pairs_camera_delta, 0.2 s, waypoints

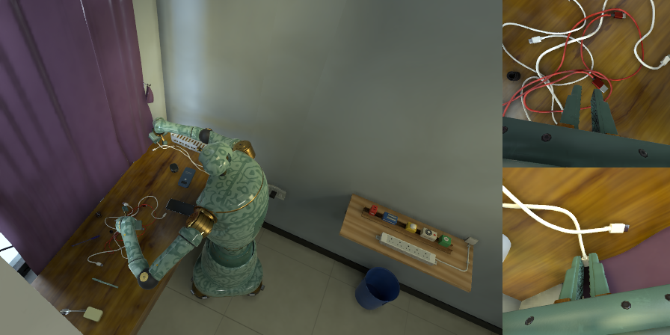R -604 -169 2347, -32 39 86, -68 53 -50, 10. L -619 309 1930, -14 19 97, 99 -2 15, 15. Base. Camera 2120, 12 -59 -80

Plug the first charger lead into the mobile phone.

R: position x=+15 y=-23 z=-4 rotation rx=-0.1 ry=+0.3 rz=+0.4 grip=-5 | L: position x=+0 y=+0 z=+0 | base forward=+0 left=+0 turn_left=+0.0
